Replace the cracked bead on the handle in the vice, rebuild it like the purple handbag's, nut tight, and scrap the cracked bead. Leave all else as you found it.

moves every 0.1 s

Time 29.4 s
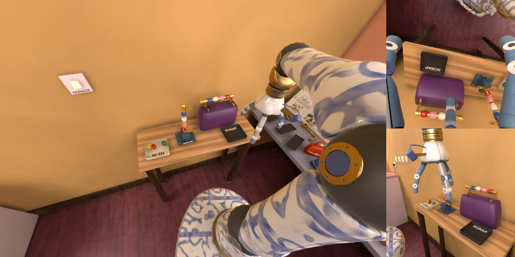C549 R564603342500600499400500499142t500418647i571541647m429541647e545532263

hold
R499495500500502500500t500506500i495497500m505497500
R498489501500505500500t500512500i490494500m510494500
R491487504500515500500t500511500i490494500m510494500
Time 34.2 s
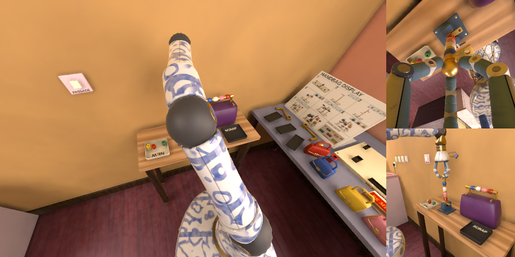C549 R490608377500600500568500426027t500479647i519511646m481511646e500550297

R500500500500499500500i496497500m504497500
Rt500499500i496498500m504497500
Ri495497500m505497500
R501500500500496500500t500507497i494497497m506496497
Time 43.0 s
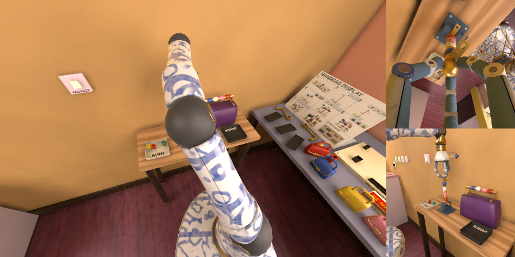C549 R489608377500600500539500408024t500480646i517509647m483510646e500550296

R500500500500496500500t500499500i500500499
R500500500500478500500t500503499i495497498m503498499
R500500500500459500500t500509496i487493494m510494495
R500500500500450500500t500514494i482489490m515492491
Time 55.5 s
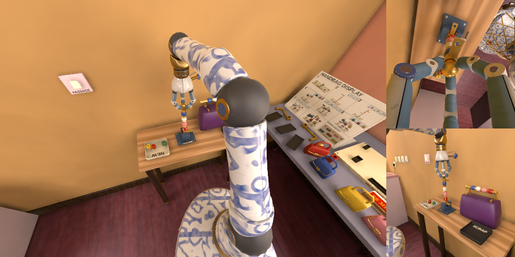C549 R489608378500600500512500401024t500480647i517509646m483510647e524544303

R501500500500522500500t500496499i504502500m497502499
R501500500499542500500t500495500m496502500
R500500500499550500500i502502501m496502500
R499500500500551500500t500499500m498501500
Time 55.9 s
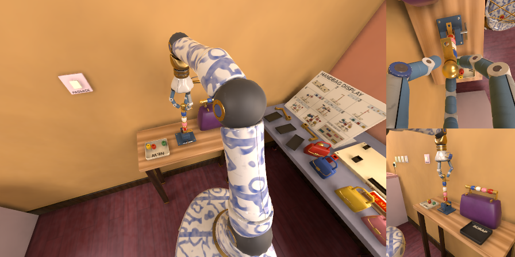C549 R489608378500600500453500412033t500475647i521511646m479513646e523544303

R500499499500553500500
R500499500500553501500m500499500
R500500500500552501500
R500500500499552500500
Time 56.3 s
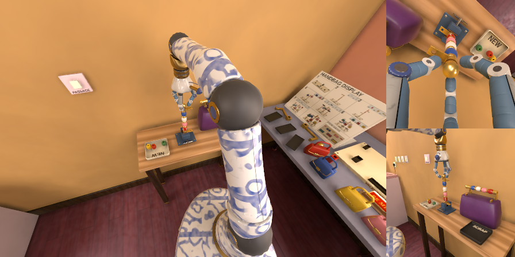C549 R489608377500600500404500473033t500476647i521512647m479512646e520544302

R500500500499553500500
R500500500500553500500
R501500500500552500500e491500496
R500500500500552501500
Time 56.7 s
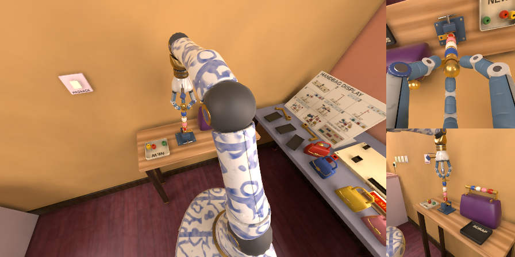C549 R489608378500600500414500551033t500476647i521512647m479512646e517545301

R500500500500552501500
R501499500499552500500
R500500500499552500500
R500500500500552500500
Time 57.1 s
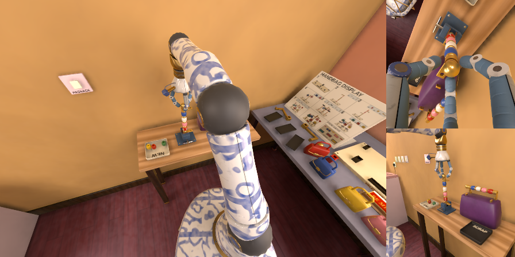C549 R490608378500600500477500597033t500476647i521512647m479512646e515545300

R500499499500553501500
R500500499500552501500
R500500500500552500500
R499500500500552500500e490503498
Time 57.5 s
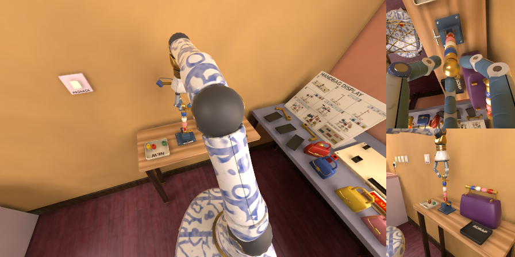C549 R490608377500600500554500584033t500476647i521512647m479512646e512545299

R500500500500552501500
R500500500500552501500
R500500500499552500500
R500500500499552500500
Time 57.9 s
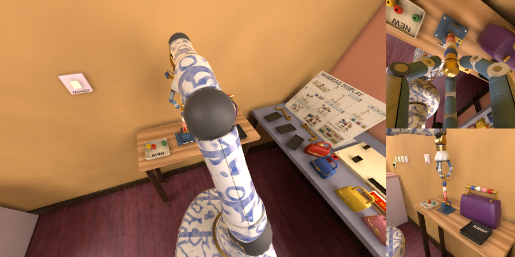C549 R489608377500600499598500519033t500476647i521512647m479512646e508546298

R500499500500553500500
R500499500500553500500
R500500500500553500500e488505498
R500500500500552500500
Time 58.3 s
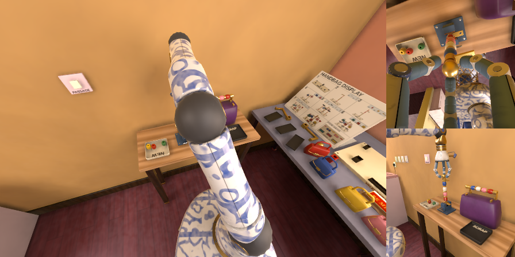C549 R489607377500600500582500442033t500476647i521512647m479512646e504548297

R500500500500552501500
R500500500500548501500
R500500500499530500500
hold
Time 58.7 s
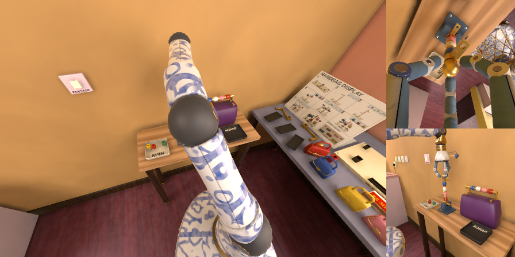C549 R489608378500600500538500408033t500476647i521512647m479512646e501549297

R500500500500501500500
hold
Rt500503500i497498500m502500501
R501499500t500505500i496497500m503498501
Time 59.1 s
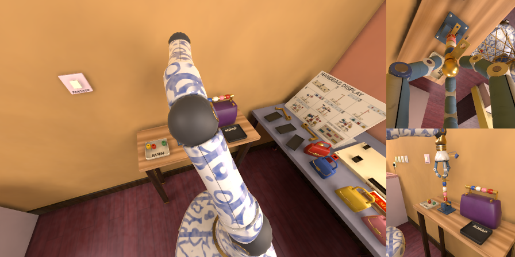C549 R489607377500600500538500408031t500477647i520511647m479512647e501549297

R501499499500499500500t500505500i495497500m504498500
Rt500505500i495497500m505497500
Rt500500499i495497500m505497500
Ri499500500m505497500
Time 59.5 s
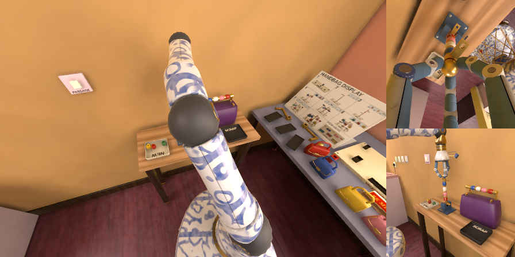C549 R490607377500600500539500408023t500479647i516509648m483509647e501549297

R500500500500496500500t500504498i496498498m504498498
R500500500500478500500t500511496i489494493m510495494
R500500500500459500500t500514495i484490491m514492492
R500499500501451500500t500514495i484489491m515492492
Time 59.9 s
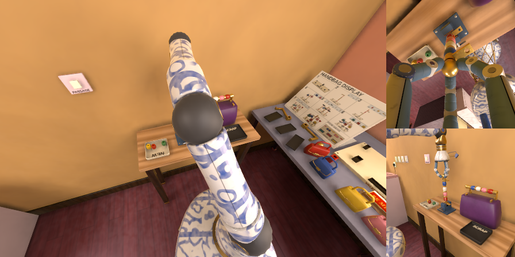C549 R489607377500600500573500432020t500481646i515509647m485509646e503548297

R500499500501448500500t500515494i482488490m516491491
R500499500500448499500t500516493i480487488m518489489
R500499500500448499500t500516492i479486486m519489488
R500500499501448500500
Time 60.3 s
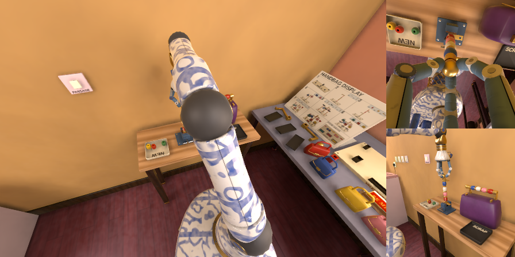C549 R489607377500600500600500506020t500482646i515509647m485509646e507547298

R501500499501448500500i480486487e506497500
R501499499500448500500
R500499499500448500500
R500499499500447500500
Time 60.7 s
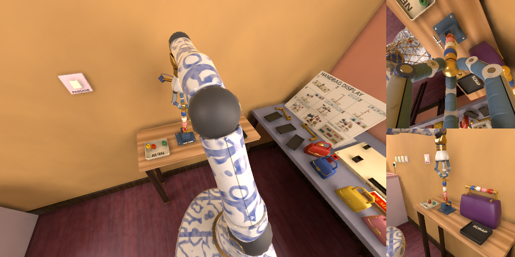C549 R489607377500600500566500576019t500482646i515509647m486509646e510546298

R500499499500447499500
R501499499500447499500
R501499499500448500500
R501499499500448500500
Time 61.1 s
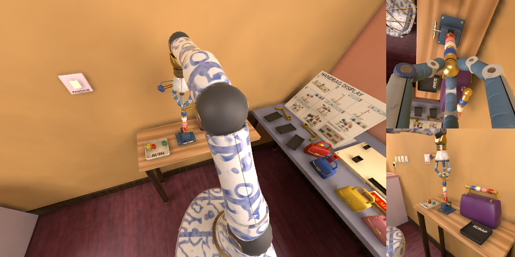C549 R489607378500600500491500600019t500482646i515510647m485510646e514545299

R501499499500448500500
R501499499500448500500
R501499499501448499500
R501499499501447499500
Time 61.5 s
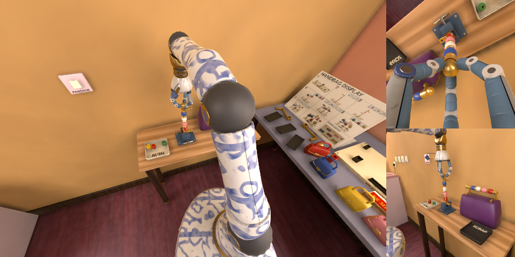C549 R489607378500600500428500570019t500482646i515510647m485510646e517544300

R501499499500448500500e503499501
R501499499500448500500t500515493i480484486m519487488
R501499499500447499500
R502499499500448499500
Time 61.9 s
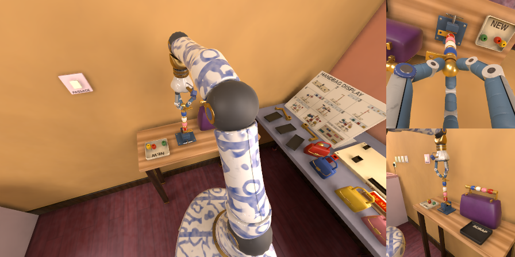C549 R489607377500600500400500496019t500482646i514509647m485509646e519544301

R502499499500449500500
R502499499501449500500
R502499499501448500500
R502499500500448499500
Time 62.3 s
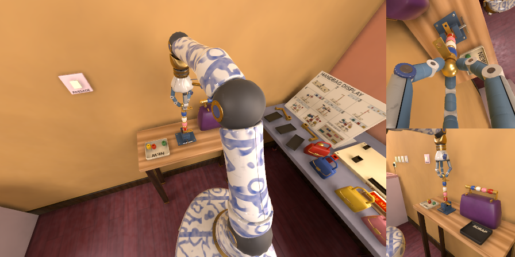C549 R489607377500600500441500419019t500482646i514509647m485509646e522544302

R502500500500448499500
R502500500500448500500
R502500500500452500500
R501500500500470500500
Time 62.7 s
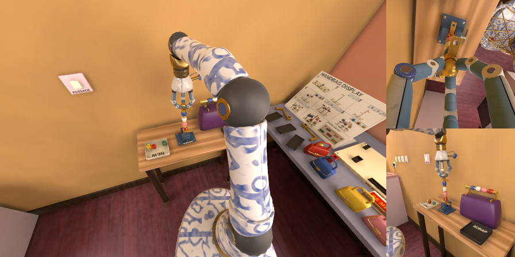C549 R489607377500600500510500401019t500482646i514509647m485508646e524544304

hold
R501500500500499500500
hold
Rt500510496i488489492m513493493
Rt500503499i496496498m505498498
R501500500500501500500t500499500i501500500m499500500
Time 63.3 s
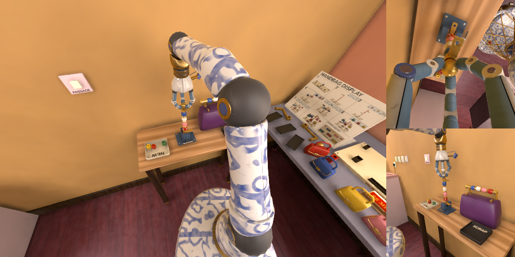C549 R489607377500600500514500401020t500481647i515509647m484509646e525544304

Rt500499500i501501500m499500500
R501500500t500499500i502501500m499501500
Rt500498500i502501500m499501500
R500500500500504500500t500496499i503502499m497502499
R500500500500520500500i503502500
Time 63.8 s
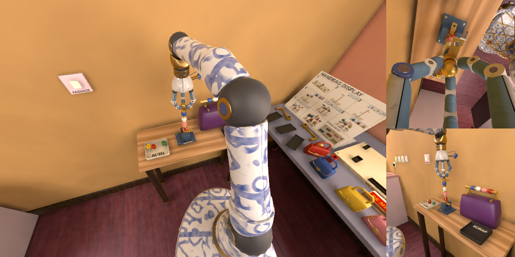C549 R489607377500600500510500401027t500478647i517511647m481510647e525544304

R500500500500537500500t500499500i502501500
R500499500500545500500i503501500m499501500
R500499500499547501500e492500497
R500500500499548501500t500499500
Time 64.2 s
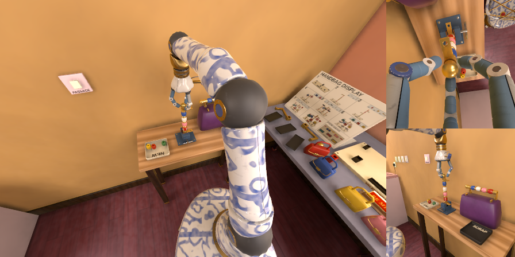C549 R490607377500600500449500414031t500476647i520512646m480512646e522544303

R500500500500549500500t500499500
R500500500500548500500
R500499500500547500500
R500499500499547500500
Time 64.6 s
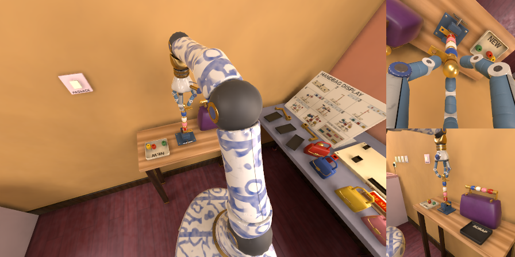C549 R490607377500600500407500463032t500476647i521512646m480512646e520544301

R500500500499548501500
R500500500500548500500
R500500499500547500500
R500500500500548500500
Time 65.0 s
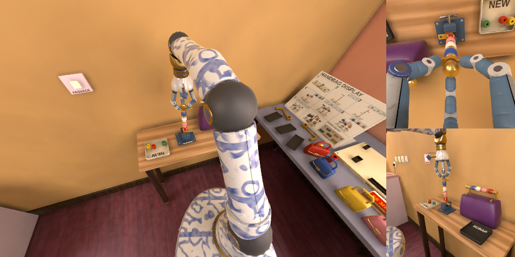C549 R489607377500600500410500543032t500476647i521512646m480512646e518544301

R500500500500548501500
R500500500500548501500
R500499500499548500500e491502498
R500500500499548500500
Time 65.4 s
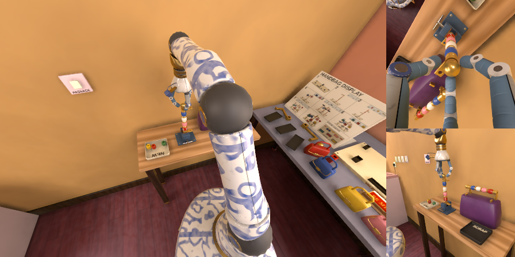C549 R489607377500600500462500593032t500476647i521512646m480512646e515545300

R500500500500548500500
R500499500500547501500
R500500500500544501500
R500500500500527500500
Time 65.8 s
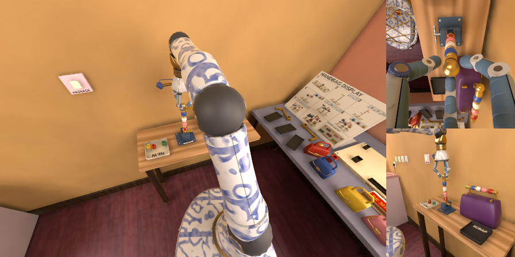C549 R489607377500600500525500597032t500476647i521512646m480512646e512545299

R500500500500509500500
R500500500
hold
Rt500503500i498499500m501499500
Rt500505500i496498500m503498500
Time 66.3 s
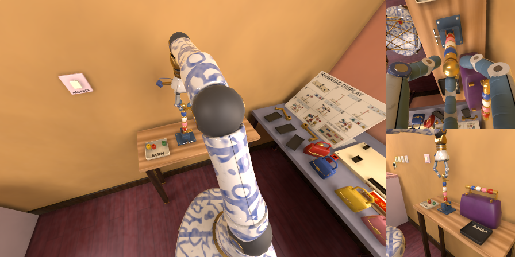C549 R489607377500600500540500592032t500476647i521512646m480512646e512545299

R500500500500499500500t500505500
Rt500505500i496498500m503498500
Rt500505500i496498500m503498500
Rt500500499i501500500m503498501
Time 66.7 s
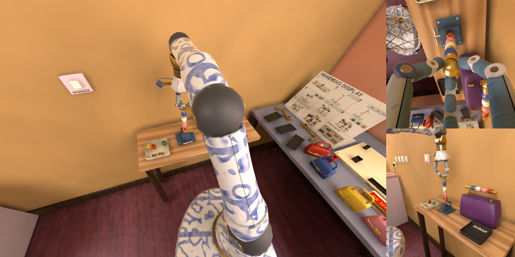C549 R489607377500600500539500592023t500481647i517511647m483510646e512545299

R501500500500496500500t500499500i501500500m504498501
R501500500500479500500t500505498i494496497m504498498
R500500500500460500500t500512496i486492494m510495494
R500500501501452499500t500515494i482489491m514493491
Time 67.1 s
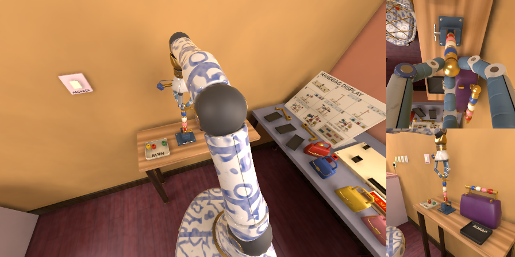C549 R489607377500600500508500600021t500482647i517511647m484508646e514545300

R500499500501450499500t500515493i482488489m517493490
R500499500500449500500t500516492i481486488m519493489
R500500500500450500500i481485488m520492489
R500499500500449500500m520493489
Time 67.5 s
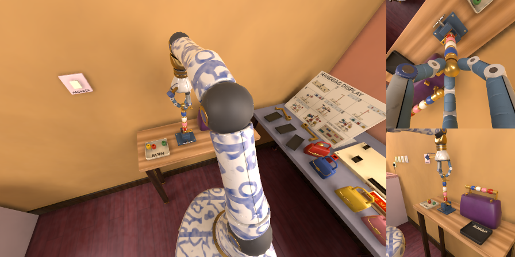C549 R489607377500600500437500577019t500484646i516511646m484507646e517544300

R500499500500449499500e502501502
R500499500501449499500
R500499499501449500500
R500500499500449500500
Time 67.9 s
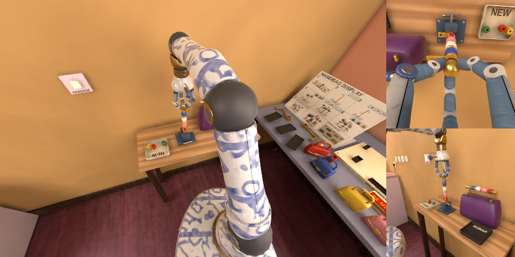C549 R489607378500600500400500510019t500484646i516511646m484507646e519544301

R500500499500449499500
R500499499500449499500i481485488m521494489
R500499499500449500500
R501500499500450500500
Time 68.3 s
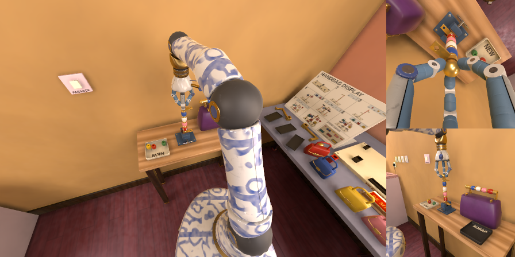C549 R489607378500600500423500437019t500484646i516510646m484508646e521544302

R501500499500449500500
R501500499500449499500
R501500499501453500500
R502500499500471500500
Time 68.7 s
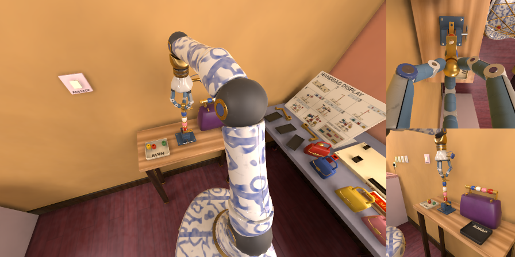C549 R489607378500600500488500401019t500484646i516510646m485508646e524544303

hold
hold
hold
R502499499i481484488m521495489
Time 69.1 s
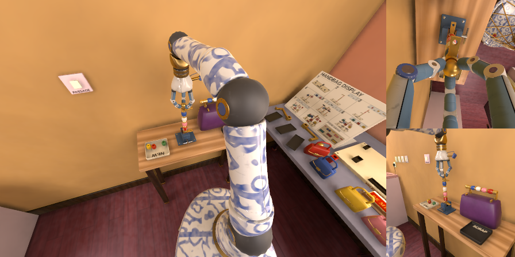C549 R489607378500600500497500400019t500484646i516510646m484508646e524545304

R502497499
R502496499
R502496499
R501497499i479487487
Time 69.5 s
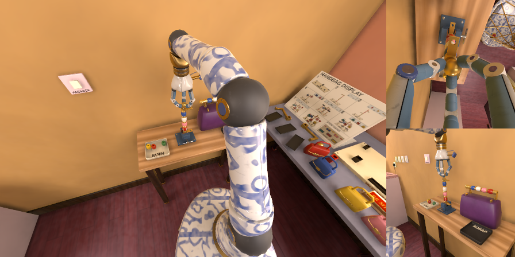C549 R489606378500600500496500400019t500484646i519508647m487510645e524545304

R500499500t500510496i484491491m512496494
Ri483492491
Ri481491490
hold
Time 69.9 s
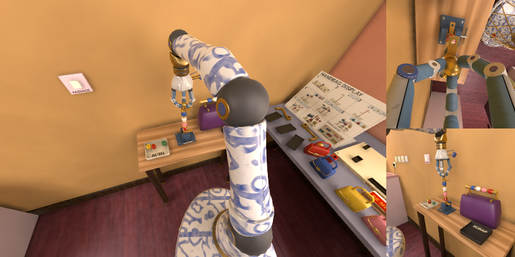C549 R489606378500600500496500400020t500484646i519509647m487510645e524545304

R500496500
R500490499
R496490498
R488496496
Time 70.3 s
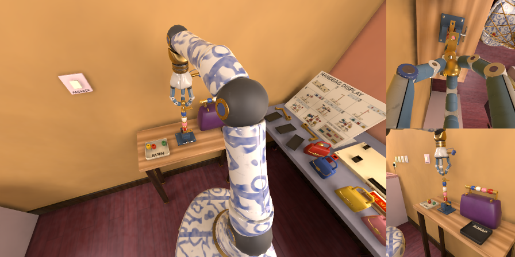C549 R488603377500600500496500400020t500484646i519509647m487510645e524545304

R478507494500502500500t501511495i478490488m513493493
R470518495500503500500t501512494i476489486m515492491
R465526497500503500500t501514493i475488485m517491490e482508505
R464531499500503500500t501514493e480510507
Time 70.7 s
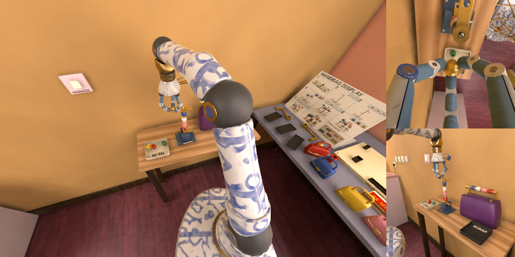C549 R474612375500600499492499400019t500484646i518510647m486509645e518547305

R464533501500503500500t501514493i476488486e480514509
R466535503500503501500t501514493i477488486
R467536504501503501500
R469536505501503501500
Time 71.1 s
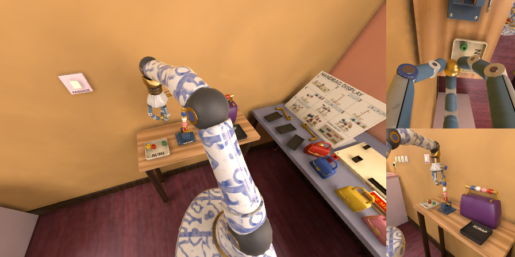C549 R459628376500600500487500401019t500484646i518510647m486509645e509554311

R469538506500503500500
R470539507500504500500
R471540507501504501500
R474540507501503501500t501514493i476489486
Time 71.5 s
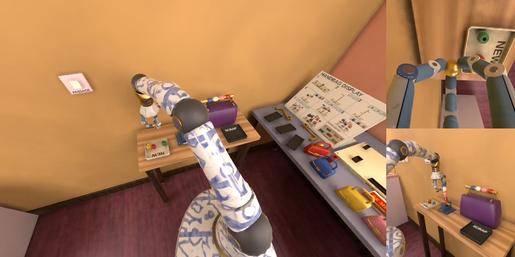C549 R446646379500600500482500402019t500484646i518510647m486509645e499566317

R478539506500503501500t501513493
R483537505t501513493
R490530504501502501500t501513493
R496522502t501513494
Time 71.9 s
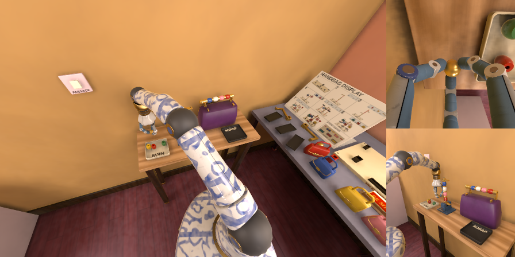C549 R440661381500600500478500402019t500485646i517511647m485509645e493578322

R499515500t501513494m519493490
R500513500t501510495i479490488m516494492
R500509500t501508497i482491491m512496494
R501504500t501508497i481491490
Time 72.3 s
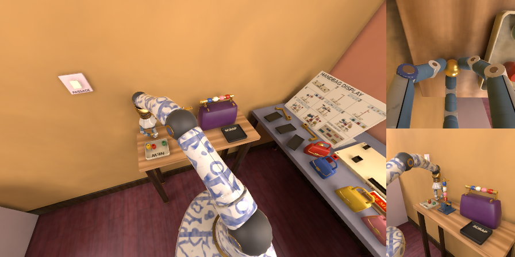C549 R440666381500600500478500402020t500484646i517511647m485509646e492580322

R501500500t501508497i480490489m513496494
Rt501508496
hold
R500500500
